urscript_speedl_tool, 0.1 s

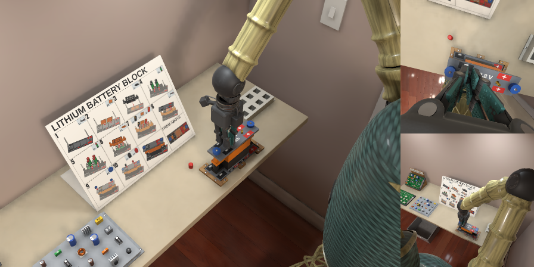R 74 980 854, 1 100 0, 71 -1 70, 9. Camera 1964, 0 75 67, 100 0 0

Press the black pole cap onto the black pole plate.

speedl(in_tool([0.004, -0.001, 0.010, 0.00, 0.00, 0.00]), a=5)
rq_move(255)
